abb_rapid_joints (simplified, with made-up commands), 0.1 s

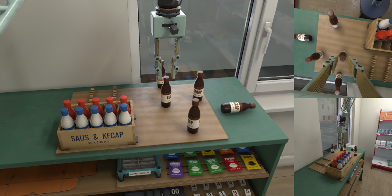R joints 28 52 86 0 42 -28, 817 -420 177, 0 0 -100, 0 100 0, 43. Torso joints 225. Base. Camera -77 -256 647, 83 -7 -55, -10 -99 -2
MoveAbsJ [28.0,52.3,85.5,-0.2,42.0,-28.1], v10, fine, tool0;
g_MoveTo 42.5;
Set_torso [224.8];
Set_base [0.0,0.0,0.0];

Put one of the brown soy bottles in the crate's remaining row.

MoveAbsJ [28.1,53.6,85.5,-0.2,40.8,-27.7], v150, fine, tool0;
g_MoveTo 2.5;
Set_base [0.1,0.0,0.0];
